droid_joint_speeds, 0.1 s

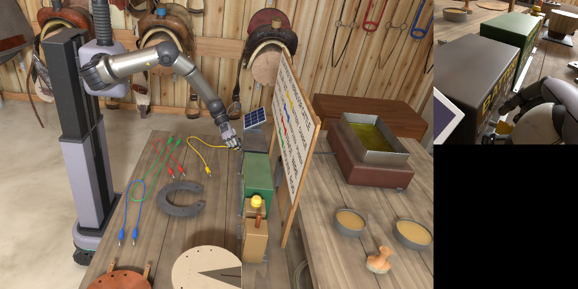R joints 116 -2 13 81 88 51 4, 636 -180 68, 61 -2 -79, -3 -100 0, 16, tips 12 19 104, 13 59 105, 6 37 62, -8 34 55. Torso joints 786. Base. Camera 555 -1248 759, -1 84 -54, 100 6 7

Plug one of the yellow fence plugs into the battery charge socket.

[0.15, -0.03, -0.02, 0.23, -0.11, -0.01, 0.24, 0.81, 0.000, 0.000, 0.000, 0.000, 0.000, 0.000, 0.000, 0.000, 0.000, 0.000, 0.000, 0.000, 0.000, 0.000, 0.000, 0.00]
